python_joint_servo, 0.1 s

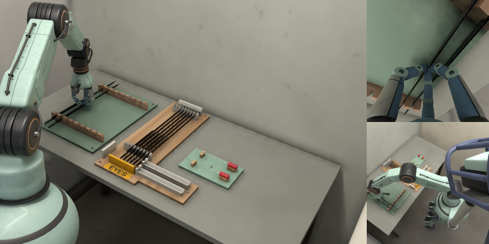R joints -13 53 75 -2 45 -59, 579 135 27, 0 0 -100, 29 96 0, 1, tips 0 -11 146, 6 4 146, -5 4 146. Torso joints 284. Base. Camera -728 -626 989, 79 20 -58, 28 -96 5
arm.servo_j([-0.220, 0.917, 1.305, -0.040, 0.791, -1.031])
arm.gripper.move(0.001)
arm.move_thumb(0.000, -0.011, 0.146)
arm.move_index(0.006, 0.004, 0.146)
arm.move_middle(-0.005, 0.004, 0.146)
torso.move(0.284)
base.move(0.000, 0.000, 0.000)

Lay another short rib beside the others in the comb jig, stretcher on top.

arm.servo_j([-0.220, 0.912, 1.307, -0.040, 0.794, -1.031])
arm.gripper.move(0.005)
arm.move_thumb(0.000, 0.005, 0.138)
arm.move_index(-0.010, -0.006, 0.134)
arm.move_middle(0.012, -0.008, 0.134)
